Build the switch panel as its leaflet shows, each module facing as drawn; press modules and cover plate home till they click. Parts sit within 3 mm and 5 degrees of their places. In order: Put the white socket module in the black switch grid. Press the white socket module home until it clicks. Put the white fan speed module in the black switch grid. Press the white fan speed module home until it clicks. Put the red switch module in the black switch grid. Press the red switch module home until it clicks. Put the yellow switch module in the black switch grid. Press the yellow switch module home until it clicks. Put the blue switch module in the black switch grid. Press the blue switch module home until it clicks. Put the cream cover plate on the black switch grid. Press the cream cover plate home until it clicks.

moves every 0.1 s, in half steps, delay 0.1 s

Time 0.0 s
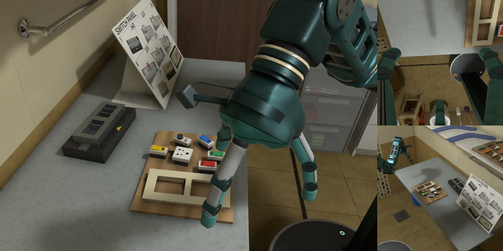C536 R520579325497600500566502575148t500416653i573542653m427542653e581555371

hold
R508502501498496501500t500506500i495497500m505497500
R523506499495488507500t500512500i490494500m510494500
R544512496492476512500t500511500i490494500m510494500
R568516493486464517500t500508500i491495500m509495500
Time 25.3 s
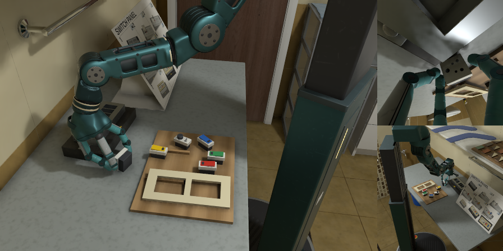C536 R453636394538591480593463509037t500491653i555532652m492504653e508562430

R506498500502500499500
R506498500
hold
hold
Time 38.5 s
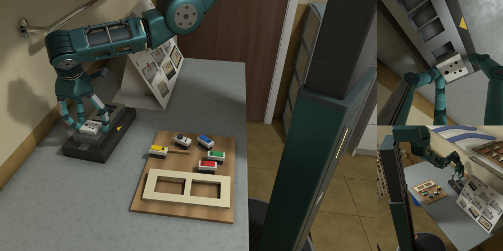C536 R429624420500600497529497404037t500492653i555532653m492505653e495551427

hold
Rm501499499
R503500500
Rt500502501
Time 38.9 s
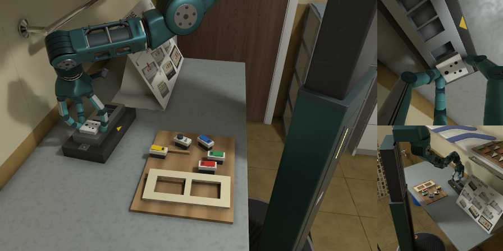C536 R429625420500600496529497404035t500491651i552530654m493504653e495551427

Rt500502502m502499499
R500500500502500499500t500503503
R497498500504500499500
R497496500506502500500t500499499m501500500
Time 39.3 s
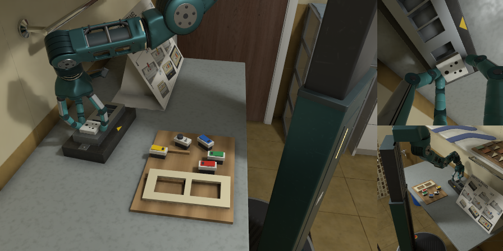C536 R429624420501600497529497404034t500493654i552530654m492505653e495550427

R497490500504502502500t500497496
R497482500t500498497
R503478500t500500499i501500499
R510478499t500501501
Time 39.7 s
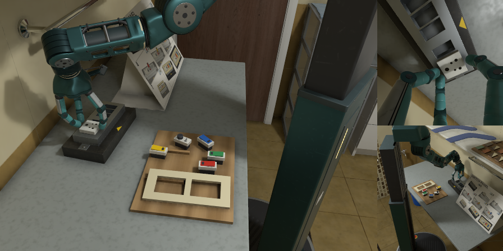C536 R429621420500600500528500404036t500490652i552530654m492504653e495550426

R526486496
R536496493
R533506492
R522510494
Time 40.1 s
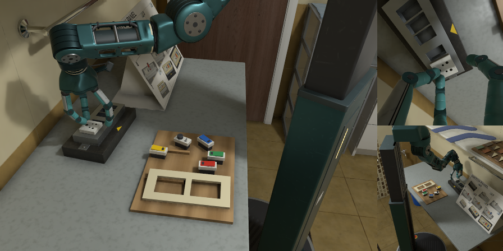C536 R435620419500600500528500404036t500491653i553530653m492504653e501556427

R511514498
R506518500
R503524500
R504532502
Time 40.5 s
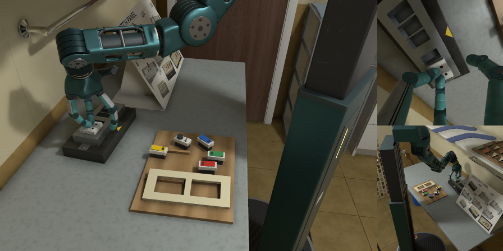C536 R436622419499600500528500404035t500491652i553530653m493504652e502557427

R504534502t500501500
Rt500501501
R504534502
Rt500500502m499501502
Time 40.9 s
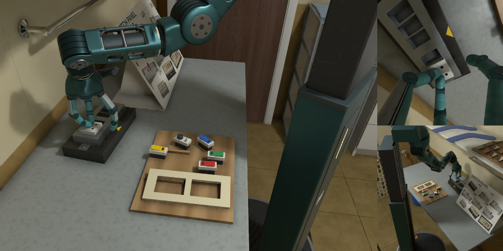C536 R436622419498600500528500404034t500493652i553530653m493504652e502556427

Rt500499503
Rt500498503m498501503
R506534500
R506530500
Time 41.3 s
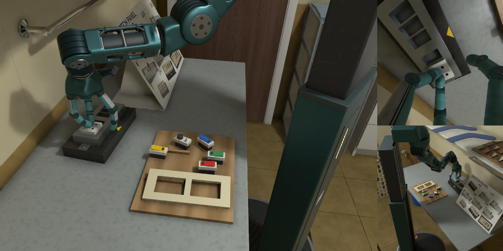C536 R436622419498600500528501404034t500493653i553530653m493504653e501556427

R506522500
R507506499
R510488499499504498500
R516472500497512508500t500499498m500500498
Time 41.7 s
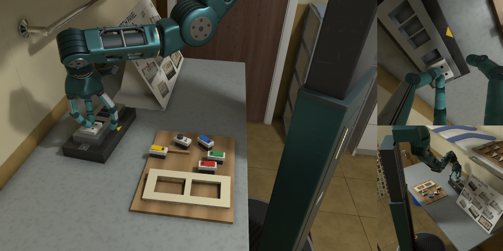C536 R437621419499600500528500404036t500492654i553530653m492505654e502557427

R521460500493522522500t500500497
R534466500487532530500t500500498
R540474500483542536500m501500500
R540482500478546535500
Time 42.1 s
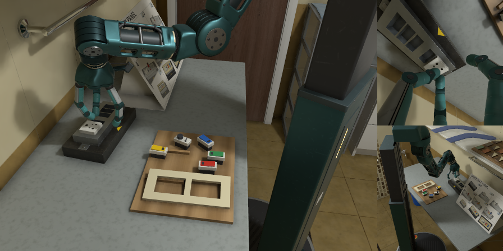C536 R441615418483598495511496401036t500491652i553530653m492505652e511564430

R540488500474546534500
R541490499468546530500
R541492499466546527500
R541494499462544523500
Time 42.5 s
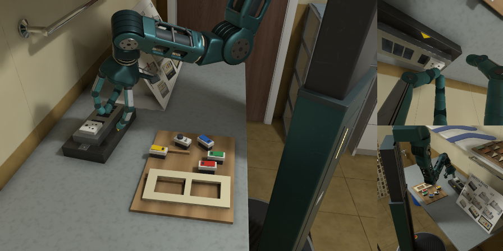C536 R450611418454588485477472407036t500491652i553530653m492504653e530573437

R540496500460544519500
R538498501458544513500
R540502500455544510500
R540504500453544504500
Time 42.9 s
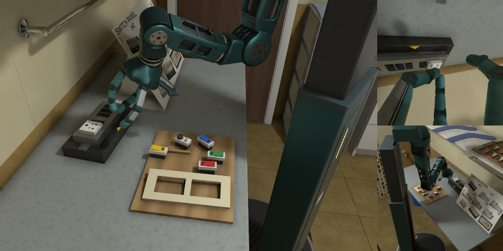C536 R457610418440577479458447426036t500491652i553530653m492504653e540576442

R540506500453544501500
R540506500454544495500
R540508500455542491500
R538508498457544487500
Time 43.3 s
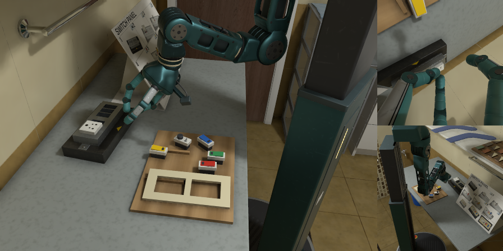C536 R466611417433569475438428469036t500491652i553530653m492504653e554577448

R538508498459546483500
R538508498462546480500
R538508498465546478500
R539510496469548474500
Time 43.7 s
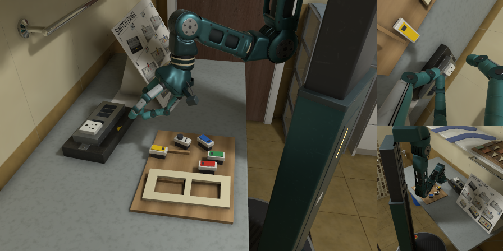C536 R473613417433571477426433506036t500491652i553530653m492504653e559577449

R537510497472548471500
R537510497475550471500
R537510497477550470500
R537510497480550467500
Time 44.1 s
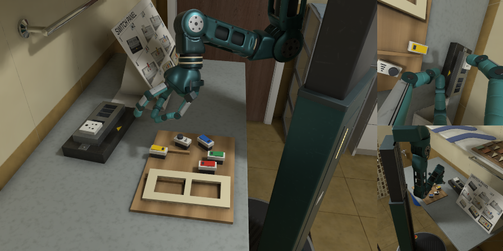C536 R482615416443581486425456549036t500491652i553530653m492504653e564576450

R534508497481552466500
R533510495484552466500
R534512494485552468500
R536512495487552466500
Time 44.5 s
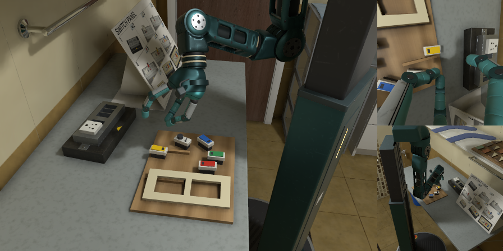C536 R489617416458590493439477576036t500491652i553530653m492504653e564576451

R534512497490552467500
R534512497491552465500
R533514495494552466500
R531514496495552467500
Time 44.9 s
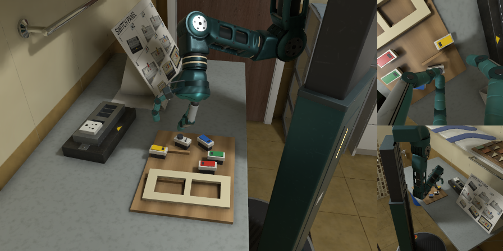C536 R497620415479598498468495595036t500491652i553530653m492504653e565576451

R529512496498548470500
R524510497497538476500
R516506497500524484500
R508504501501512492500
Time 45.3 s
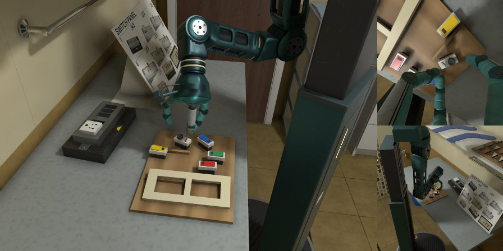C536 R502623414498600500498500600036t500491652i553530653m492504653e565576451

hold
R500500500
hold
hold
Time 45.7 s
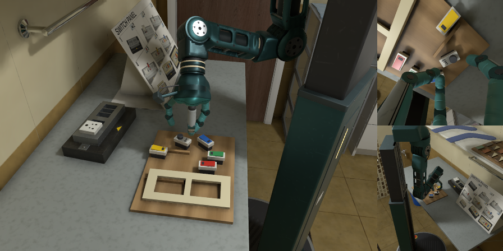C536 R503623414501600500501500600036t500491652i553530653m492504653e565576451

R502508499
R502520499500500503500
R502532499
R500538500
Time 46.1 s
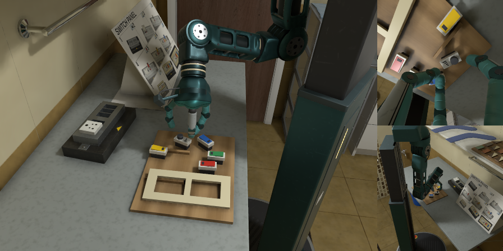C536 R503626414500600500501500600036t500491652i553530653m492504653e566576452

R500536500
R500530500
R500520500
R500512500
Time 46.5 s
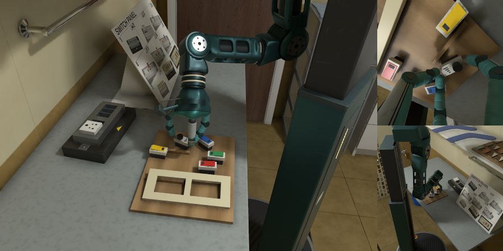C536 R503633414500600500501500600036t500491652i553530653m492504653e567576452

hold
hold
hold
Ri486492499
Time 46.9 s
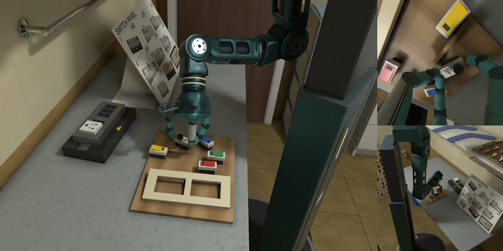C536 R503633414499600500501500600036t500491652i553530653m492504653e567576452

hold
hold
Rt500502500i485491499m501499499
Ri481489498
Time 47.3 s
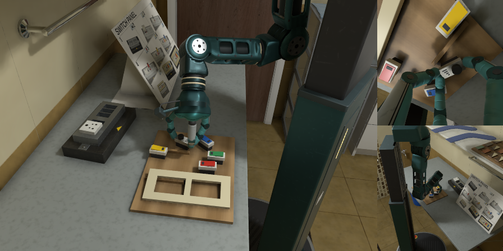C536 R503633414499600500501500600031t500491653i546526653m492505653e567576452

Rt500504500i481489498m503499498
Rm504498497
Rt500505498m505497497
Rt500505497
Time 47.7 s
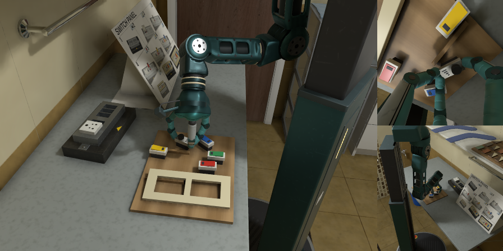C536 R503633414499600500501500600030t500491654i545526653m492505653e567576452

hold
hold
hold
R500490500
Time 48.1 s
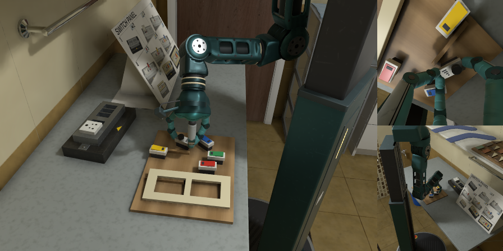C536 R503633414499600500501500600030t500492653i545526653m492505652e567576452

R500480500
R500464500
R497452500500498500500
R493448501500490506500
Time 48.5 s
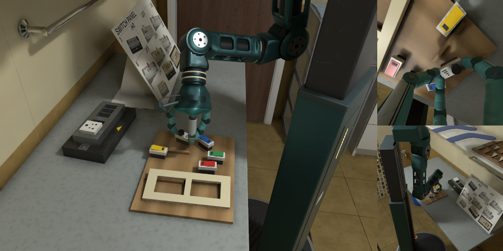C536 R504628414499600500501500600030t500492653i545526653m492505652e567576452

R486456505498480513500
R477472507497466521500
R470482508498456528500
R465490509501452531500
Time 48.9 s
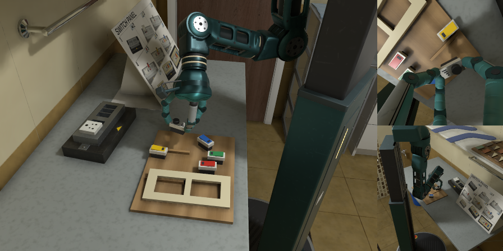C536 R499620415486599497479500598030t500492653i545526653m492505652e566576451

R465492509503450534500
R464494510506450534500
R464494510509450535500
R463496509513450534500
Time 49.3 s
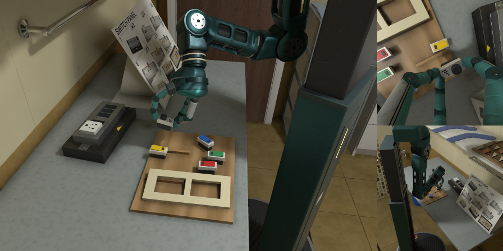C536 R491618417464593491447488584030t500492653i545526653m492505652e565576450

R463496509517452535500
R463496509519452534500
R463498509522452534500
R463498509523452533500
